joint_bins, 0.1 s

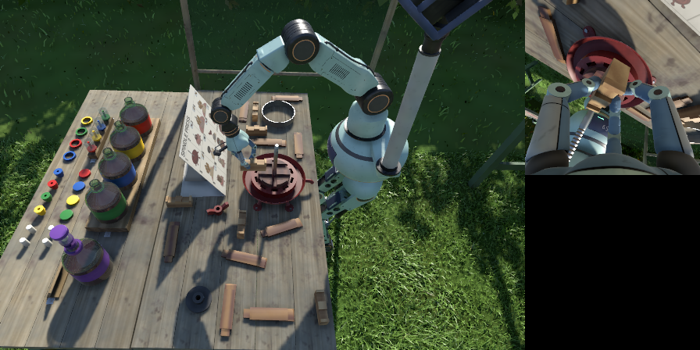R joints -11 41 91 12 61 90, 440 136 165, -36 13 -92, 3 -99 -15, 25, tips 0 -27 147, 12 12 143, -13 12 143. Torso joints 300. Base. Camera 397 974 1165, -1 -61 -79, -100 -1 3

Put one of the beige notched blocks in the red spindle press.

128 128 128 128 128 128 19 128 128 128 128 128 128 128 128 128 128 127 123 128
